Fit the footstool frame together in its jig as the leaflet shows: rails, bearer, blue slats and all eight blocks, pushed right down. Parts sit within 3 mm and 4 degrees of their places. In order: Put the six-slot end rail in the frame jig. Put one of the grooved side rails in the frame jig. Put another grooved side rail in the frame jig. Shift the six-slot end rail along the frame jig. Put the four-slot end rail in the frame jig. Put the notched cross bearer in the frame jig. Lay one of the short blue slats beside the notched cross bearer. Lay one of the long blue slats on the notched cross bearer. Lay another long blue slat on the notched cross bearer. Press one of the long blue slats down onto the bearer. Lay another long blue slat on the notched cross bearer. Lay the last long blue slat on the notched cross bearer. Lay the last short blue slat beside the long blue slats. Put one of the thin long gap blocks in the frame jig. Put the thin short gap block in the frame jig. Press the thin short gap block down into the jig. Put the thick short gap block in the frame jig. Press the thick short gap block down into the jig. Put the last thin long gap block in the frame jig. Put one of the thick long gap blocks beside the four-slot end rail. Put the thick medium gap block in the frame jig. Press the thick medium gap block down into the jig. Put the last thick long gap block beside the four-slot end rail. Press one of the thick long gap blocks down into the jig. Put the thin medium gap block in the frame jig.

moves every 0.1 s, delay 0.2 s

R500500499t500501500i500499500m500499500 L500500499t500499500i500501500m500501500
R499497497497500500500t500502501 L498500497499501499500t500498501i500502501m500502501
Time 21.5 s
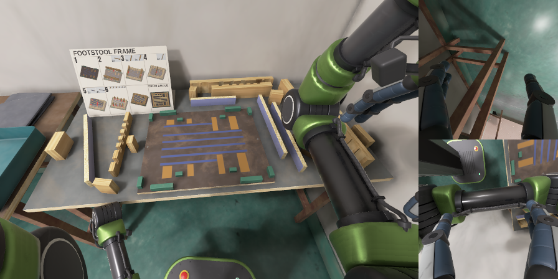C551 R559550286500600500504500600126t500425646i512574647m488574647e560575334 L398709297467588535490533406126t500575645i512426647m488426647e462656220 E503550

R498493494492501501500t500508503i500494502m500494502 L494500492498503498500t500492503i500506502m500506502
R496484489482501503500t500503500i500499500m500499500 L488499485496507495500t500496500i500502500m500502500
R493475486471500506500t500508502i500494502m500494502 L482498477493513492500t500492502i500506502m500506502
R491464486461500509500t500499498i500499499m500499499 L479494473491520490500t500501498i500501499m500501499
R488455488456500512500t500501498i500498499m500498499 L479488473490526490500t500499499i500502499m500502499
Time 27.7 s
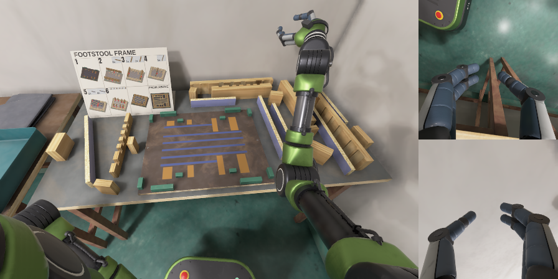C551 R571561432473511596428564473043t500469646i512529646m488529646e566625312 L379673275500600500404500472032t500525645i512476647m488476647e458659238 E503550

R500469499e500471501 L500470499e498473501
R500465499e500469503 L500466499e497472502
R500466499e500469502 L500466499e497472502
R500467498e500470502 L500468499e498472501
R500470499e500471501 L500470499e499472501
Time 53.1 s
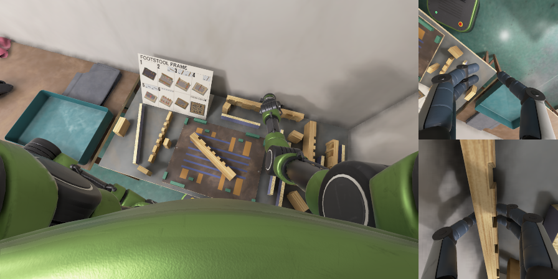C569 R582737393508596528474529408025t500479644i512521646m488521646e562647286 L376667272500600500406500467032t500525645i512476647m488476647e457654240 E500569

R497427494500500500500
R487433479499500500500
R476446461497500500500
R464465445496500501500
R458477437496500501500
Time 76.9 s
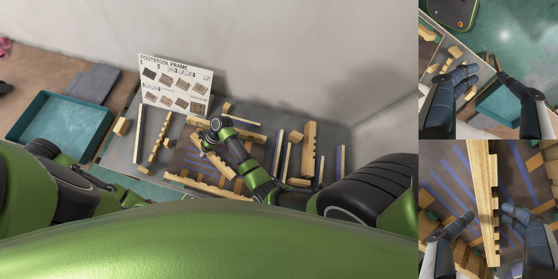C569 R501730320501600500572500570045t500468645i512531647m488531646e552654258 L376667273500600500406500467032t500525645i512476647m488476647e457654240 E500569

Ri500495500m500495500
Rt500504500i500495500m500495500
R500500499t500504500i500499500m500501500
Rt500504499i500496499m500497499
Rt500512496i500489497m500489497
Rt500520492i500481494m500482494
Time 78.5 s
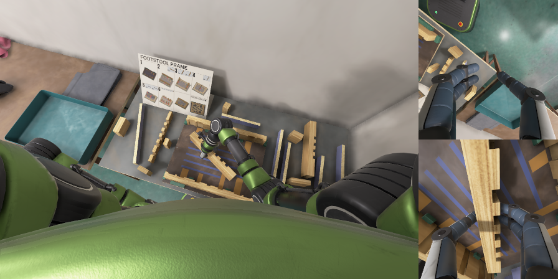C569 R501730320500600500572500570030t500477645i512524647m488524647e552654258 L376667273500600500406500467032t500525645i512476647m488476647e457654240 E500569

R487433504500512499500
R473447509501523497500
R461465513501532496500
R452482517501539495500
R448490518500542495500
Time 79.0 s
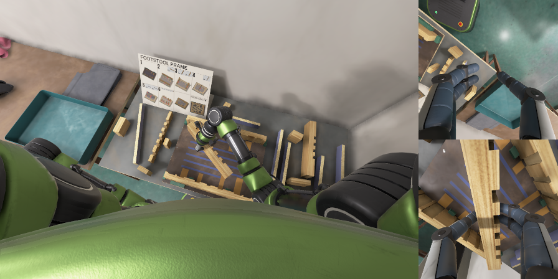C569 R496708322502600501582498558030t500477645i512524647m488524647e553654257 L376667273500600500406500467032t500525645i512476647m488476647e457654240 E500569

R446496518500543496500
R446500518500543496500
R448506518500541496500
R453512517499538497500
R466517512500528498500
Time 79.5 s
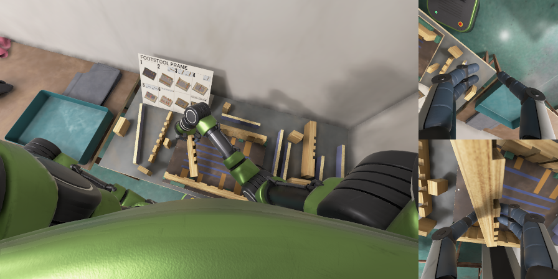C569 R478705329509600498599491510030t500477645i512524647m488524647e545653264 L376667273500600500406500467032t500525645i512476647m488476647e458654240 E500569

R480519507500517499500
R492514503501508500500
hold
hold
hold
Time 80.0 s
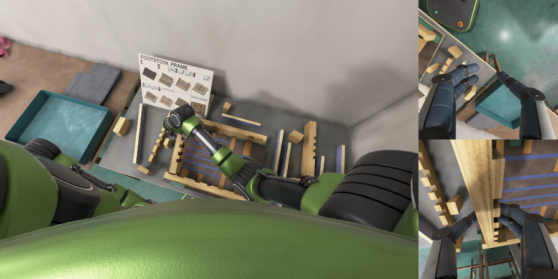C569 R465712333511599493596487474030t500477645i512523647m488524647e536650270 L376668272500600500406500467032t500525645i512476647m488476647e458654240 E500569

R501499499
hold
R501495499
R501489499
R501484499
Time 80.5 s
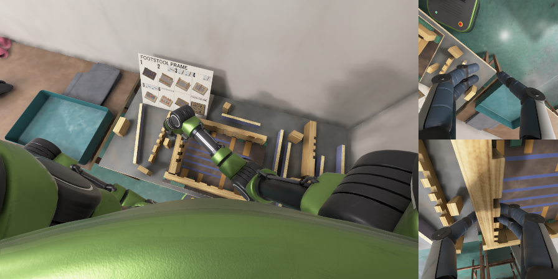C569 R465712333511599494596488473030t500477645i512524647m488524647e536650270 L376668273500600500406500467032t500525645i512476647m488476647e458654240 E500569

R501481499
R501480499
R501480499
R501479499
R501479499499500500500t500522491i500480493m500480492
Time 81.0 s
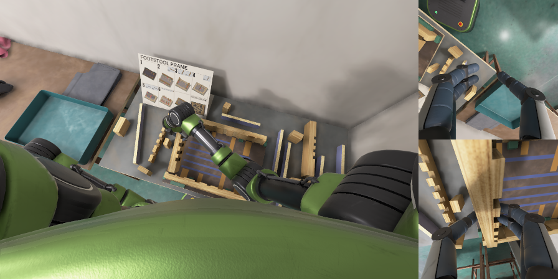C569 R465707333511599494596488473030t500477645i512524647m488524647e536650270 L376667273500600500406500467032t500525645i512476647m488476647e458654240 E500569

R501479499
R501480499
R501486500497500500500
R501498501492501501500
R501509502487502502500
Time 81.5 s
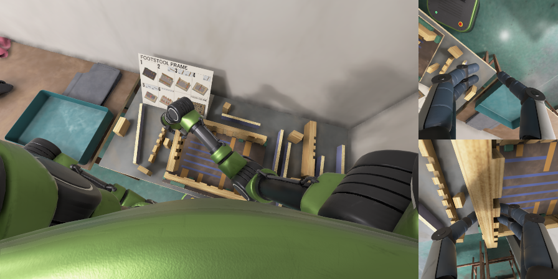C569 R465700333511599494596488473030t500476645i512523647m488523647e536650270 L376668273500600500406500467032t500525645i512476647m488476647e458654240 E500569

R502516502484502503500
R502518503483502503500
R502519502483502504500
R502519502483502504500
R502520502483502504500
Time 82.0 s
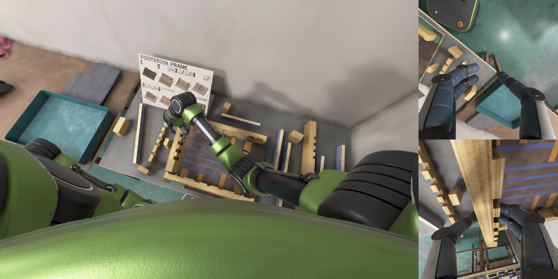C569 R465703334508597478595486474030t500476645i512523647m488523647e533647276 L376668273500600500406500467032t500525645i512476647m488476647e458654240 E500569

R502516502486502503500
hold
R502503500495501501500
R501499499
hold
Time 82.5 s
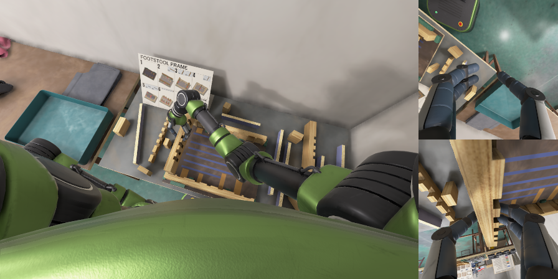C569 R465711334504590457595484474030t500476645i512523646m488523647e530643285 L376668272500600500406500467032t500525645i512476647m488476647e458654240 E500569

hold
R501502499499500500500
R501505499498500501500
R501508500
R501507500498500501500
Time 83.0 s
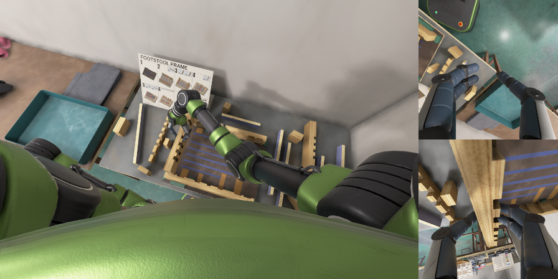C569 R465711334504590456595484474030t500476645i512523646m488523647e530643286 L376667272500600500406500467032t500525645i512476647m488476647e458654240 E500569

R501505500
R501502500
R502500501
R502499502
R502500501502500500500
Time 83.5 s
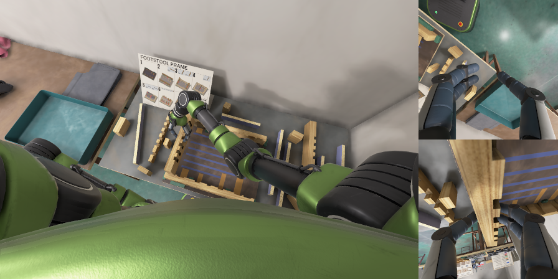C569 R465714334503589454595484475030t500476645i512523646m488523647e529641287 L376668272500600500406500467032t500525645i512476647m488476647e458654240 E500569

R501502499503500499500
R500502498
R499500498
R497499499
R496498499
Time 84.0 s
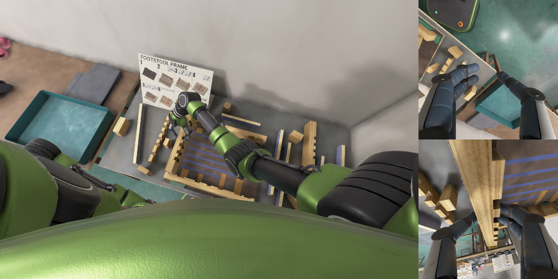C569 R465716335504590456595484475030t500476645i512523646m488523647e529642287 L376668272500600500406500467032t500525645i512476647m488476647e458654240 E500569

R498499499501500504500
R502499498502500507500
R506500496503500510500
R508500496503500511500
hold
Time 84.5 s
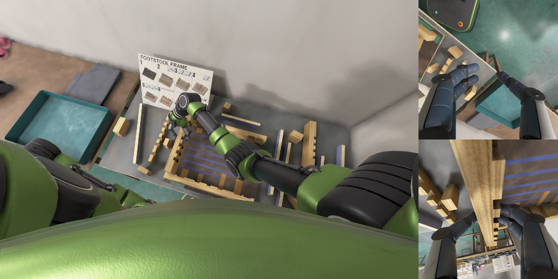C569 R464716335501591457596487474030t500477645i512524646m488523647e530642286 L376667272500600500406500467032t500525645i512476647m488476647e458654240 E500569

hold
hold
R501499499500500501500
hold
hold
R501506499500500502500
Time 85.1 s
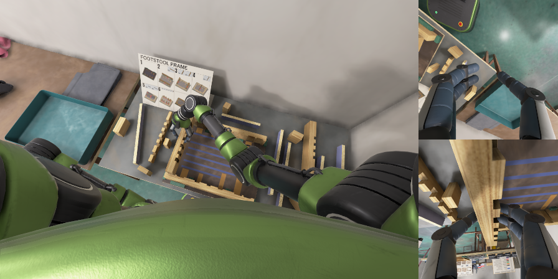C569 R466716334493591460596496474030t500476645i512523646m488523647e534645282 L376668272500600500406500467032t500525645i512476647m488476647e458654240 E500569

R502513499501500503500
R502519499
R501521499
R501522499
R500522500t500522492m500479492
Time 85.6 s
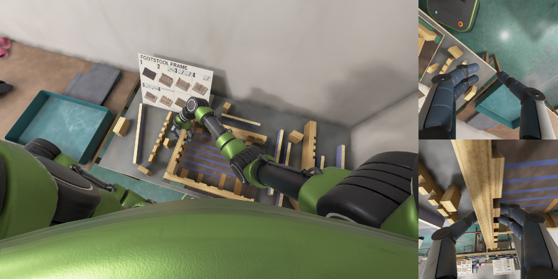C569 R466720334491591460596498474030t500476645i512523646m488523646e534645282 L376667272500600500406500467032t500525645i512476647m488476647e458654240 E500569

R501522500
R501521500
R500517500
R499511500
hold
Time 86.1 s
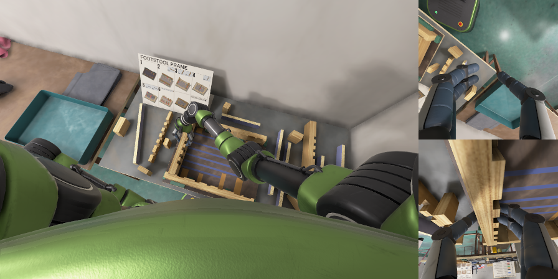C569 R466730334491591460596498474030t500476645i512523646m488523647e532643286 L376667272500600500406500467032t500525645i512476647m488476647e458654240 E500569

R499502499t500517494i500485495m500484494
Rt500505499i500495499m500494499
Rt500499500i500501500m500501500
Rt500497500i500501500m500501500
Rt500496500i500502500m500502500
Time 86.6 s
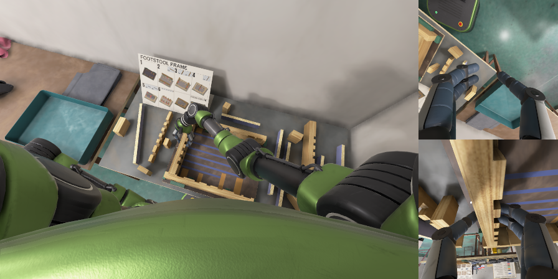C569 R466732335491591460596498474031t500477645i512524646m488524647e530642288 L376667273500600500406500467032t500525645i512476647m488476647e457654241 E500569

Rt500496500i500502500m500502500
hold
Rt500499500
hold
hold
hold
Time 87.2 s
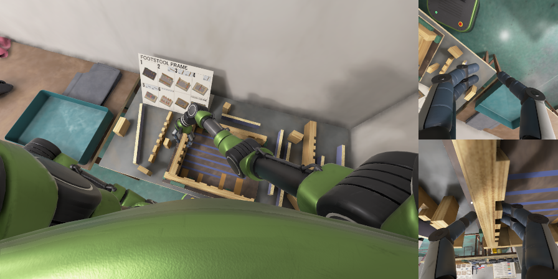C569 R466733334491591460597498474040t500472645i512529647m488528647e531642288 L376668272500600500406500467032t500525645i512476647m488476647e458654240 E500569

Rt500499501
R502499499
hold
R503499499t500499500
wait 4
R500493499
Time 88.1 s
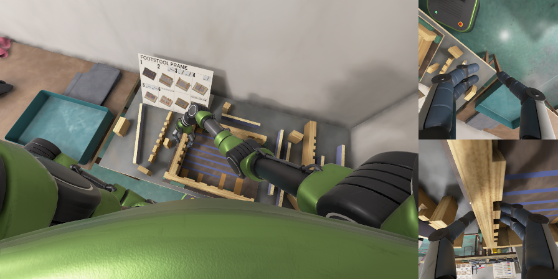C569 R466733334491591460597498474042t500470646i512529647m488528647e531642288 L376668272500600500406500467032t500525645i512476647m488476647e458654240 E500569

R501485499t500497500i500503500m500504500
R503468499500498500500
R509455498500495500500t500497500i500504500
R527455498501486500500t500497500i500503500m500503500
R547464497501476500500t500498500
R563478496502468500500
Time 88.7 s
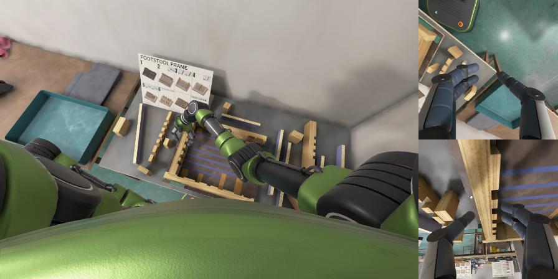C569 R467725334491591460597499475047t500467646i512531647m488532647e534644284 L376668272500600500406500467032t500525645i512476647m488476647e458654240 E500569

R570488496501463500500
R572494496501462500500
R572497497501461500500
R572500498503461500500
R571502502505462500500
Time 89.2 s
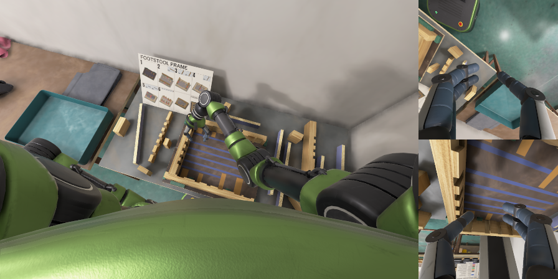C569 R489715334506593463599499515051t500465646i512533647m488534647e541647281 L376667273500600500406500467032t500525645i512476647m488476647e458654240 E500569

R568506511510464501500
R565510521516467501500
R562512529520468500500
R561512530522467499500
R562508529521466496500
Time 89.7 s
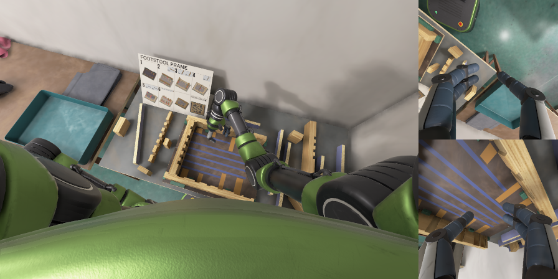C569 R517717337520596480580496560051t500465646i512533647m488534647e547649278 L376667273500600500406500467032t500525645i512476647m488476647e458654240 E500569

R563505525518464493500
R564501520515462490500
R565498514511461488500
R566496507506461487500
R567494500502461486500
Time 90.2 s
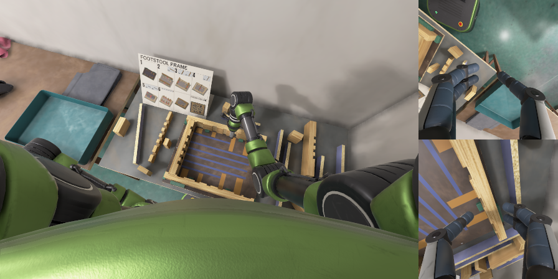C569 R541720350525595517545473585051t500465646i512533647m488534647e552652272 L376667273500600500406500467032t500525645i512476647m488476647e457654240 E500569

R567493491496462485500
R567492483492463485500
R566492474487465487500
R565493466483468489500
R563494458480472492500
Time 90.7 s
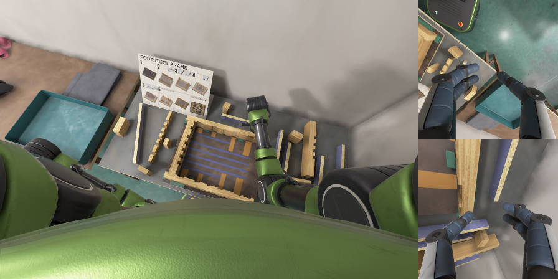C569 R564718352527590533496466594051t500465646i512533647m488534647e556654263 L376667273500600500406500467032t500525645i512476647m488476647e457654240 E500569

R562495453479475494500
R563497457481475497500
R566498465485472499500
R570499476490468499500
R572500485494464499500
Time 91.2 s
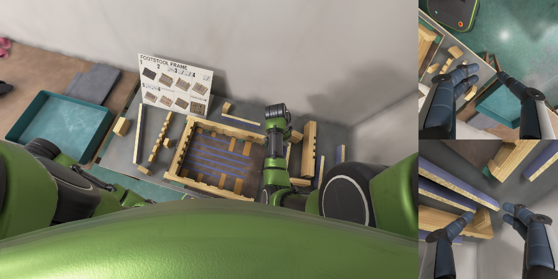C569 R592715336525594522452492587051t500465646i512533647m488534647e558655254 L376667273500600500406500467032t500525645i512476647m488476647e457654240 E500569

R574501490496462499500
R574503493497462500500
R572507494498463499500
R568511495499465499500
R553515496499473498500
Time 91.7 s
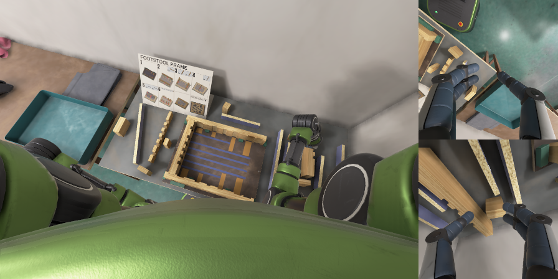C569 R617715331515596522421499561051t500465646i512533647m488534647e559655252 L376667273500600500406500467032t500525645i512476647m488476647e457654240 E500569

R537516496499481499500
R520512497
R509507498500495499500
hold
R500500499
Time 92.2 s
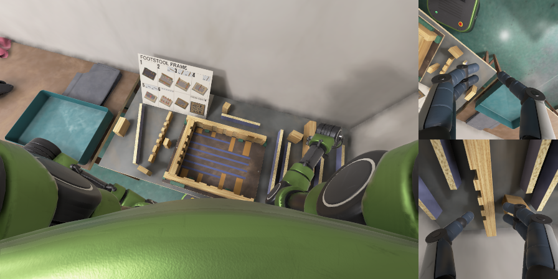C569 R639721330505597524403499525051t500465646i512533647m488534647e563654256 L376667273500600500406500467032t500525645i512476647m488476647e457654240 E500569

hold
hold
hold
hold
R499500499
hold
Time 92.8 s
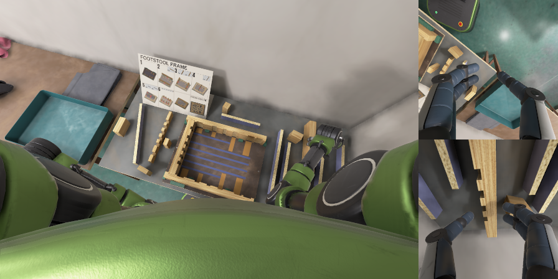C569 R640722330506597524403500523051t500465646i512533647m488534647e564654256 L376667273500600500406500467032t500525645i512476647m488476647e457654240 E500569

hold
R499503500
R499508500
R499516500
R499524500
R500530499
R500532499t500504500i500496500m500495500
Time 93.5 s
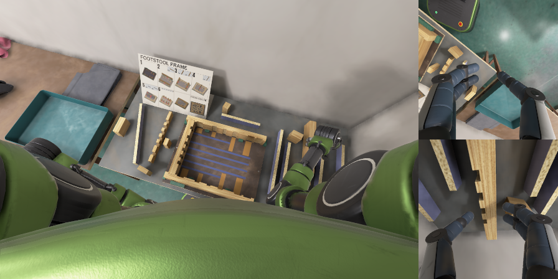C569 R640725330506597524403500523051t500465646i512533647m488534647e564654257 L376667273500600500406500467032t500525645i512476647m488476647e457654240 E500569

R500527499t500505500i500495500
R499519499t500505500i500495500m500494500
R499510499t500505500i500495500m500494500
Rt500505500i500495500m500494500
Rt500505500i500495500m500494500
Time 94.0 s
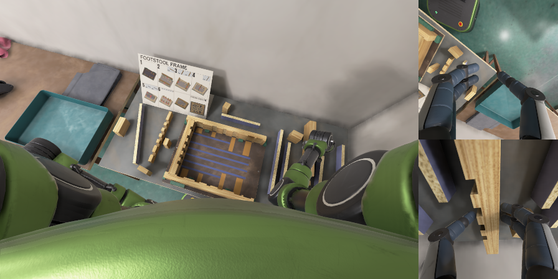C569 R640736330506597524403500523041t500470646i512529647m488528647e566654259 L376667273500600500406500467032t500525645i512476647m488476647e457654240 E500569

R500500499t500505500i500495500m500494500
Rt500500499i500495500m500499500
Rt500505498i500497499m500495498
Rt500515495i500490497m500488496
Rt500524491i500483494m500482493
Rt500525490i500482493m500480493
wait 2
